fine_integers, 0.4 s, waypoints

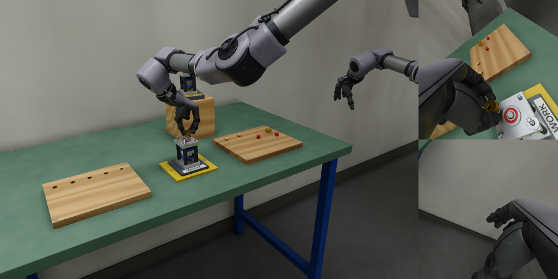R 612 -204 945, 5 -22 -97, 99 -12 7, 96, tips 15 -12 123, 26 105 124, 5 106 125, -16 106 122, -40 102 103. L 456 521 972, 1 1 -100, -37 93 0, 17, tips 16 -31 124, 22 -63 126, 5 -63 125, -12 -42 56, -28 -40 52. Base. Camera -517 721 1365, 88 -25 -40, -28 -96 -3
61204,-20403,94546,22048,19444,-1655,9600,1502,-1206,12306,2592,10545,12443,500,10635,12532,-1610,10620,12173,-3972,10203,10318,45572,52083,97228,-5894,30730,106,1722,1583,-3109,12421,2191,-6345,12560,500,-6318,12472,-1168,-4187,5603,-2764,-3972,5157,0,0,0

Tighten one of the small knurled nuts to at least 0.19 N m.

61196,-20355,94535,22065,19465,-1647,9600,1499,-1201,12307,2592,10539,12445,500,10631,12533,-1610,10615,12175,-3972,10200,10320,45568,51966,97328,-4155,31107,-26,236,1693,-4680,11918,2083,-5392,12260,500,-5552,12179,-1144,-4107,5651,-2723,-3899,5218,1,5,0
